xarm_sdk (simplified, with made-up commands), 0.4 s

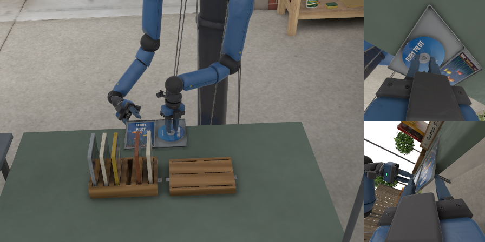R 450 -130 5, 53 85 0, 52 -33 -79, 52. L 444 64 34, 7 -5 -100, 86 -50 9, 27. Base. Camera 1762 850 1303, -68 -38 -63, -47 88 -2
right.set_servo_cartesian([450.3, -129.6, 4.7, -90.1, -37.9, -32.0])
right.set_gripper_position(470)
left.set_servo_cartesian([443.9, 63.8, 33.6, 175.0, 0.5, 59.7])
left.set_gripper_position(242)
base.move(0.0, 0.0, 0.0)

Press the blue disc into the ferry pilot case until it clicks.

right.set_servo_cartesian([450.1, -129.6, 4.7, -90.0, -37.9, -32.0])
left.set_servo_cartesian([443.1, 59.0, 15.7, 179.9, -0.2, 60.2])
base.move(0.1, 0.1, 0.0)
